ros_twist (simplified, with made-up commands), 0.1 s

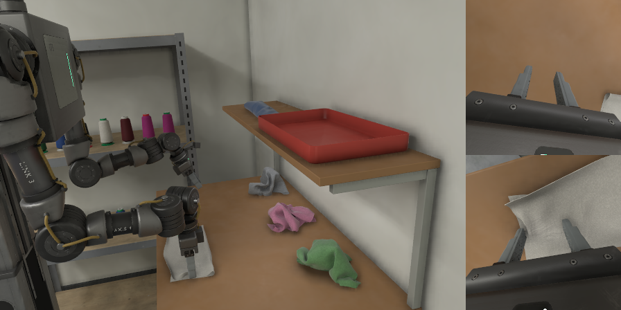R 390 -128 14, 1 1 -100, 1 100 1, 64. L 474 295 94, 45 -1 -89, -1 -100 0, 39. Base. Camera 358 -959 592, 20 93 -30, 97 -23 -7

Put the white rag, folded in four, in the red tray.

right_twist: {linear: {x: 0.003, y: 0.023, z: 0.090}, angular: {x: -0.04, y: 0.05, z: -0.04}}
right_gripper: {position: 0.061}
left_twist: {linear: {x: 0.000, y: 0.000, z: 0.000}, angular: {x: 0.00, y: 0.00, z: 0.00}}
left_gripper: {position: 0.039}
cmd_vel: {linear: {x: 0.000, y: 0.000}, angular: {z: 0.00}}
